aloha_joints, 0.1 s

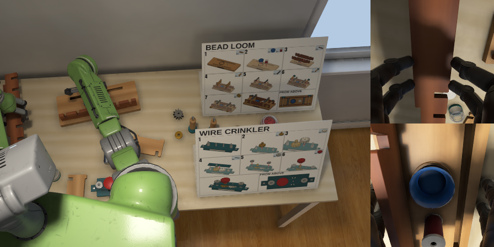R joints -23 34 10 49 37 -113 51, 580 17 19, 0 0 -100, 99 17 0, 126, tips 19 -73 147, 18 73 147, -18 73 147, -18 -72 147. L joints 12 -14 74 48 52 -137 140, 497 287 119, 0 0 -100, 18 -98 0, 47, tips 18 31 146, 18 -32 146, -18 -32 146, -18 31 146. Torso joints 745. Base. Camera -103 -269 1469, 37 -2 -93, -6 -100 0
[0.210, -0.253, 1.296, 0.833, 0.902, -2.391, 2.441, 0.37, 0.018, 0.031, 0.146, 0.018, -0.032, 0.146, -0.018, -0.032, 0.146, -0.018, 0.031, 0.146, -0.407, 0.587, 0.174, 0.854, 0.647, -1.975, 0.885, 1.00, 0.019, -0.073, 0.147, 0.018, 0.073, 0.147, -0.018, 0.073, 0.147, -0.018, -0.072, 0.147, 0.745, 0.000, 0.000, 0.000]

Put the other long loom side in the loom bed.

[0.209, -0.254, 1.296, 0.834, 0.902, -2.391, 2.441, 0.25, 0.018, 0.016, 0.142, 0.018, -0.010, 0.140, -0.018, -0.011, 0.140, -0.018, 0.011, 0.141, -0.407, 0.587, 0.175, 0.855, 0.647, -1.975, 0.885, 1.00, 0.019, -0.073, 0.147, 0.018, 0.074, 0.147, -0.018, 0.074, 0.146, -0.018, -0.073, 0.147, 0.745, 0.000, 0.000, 0.000]
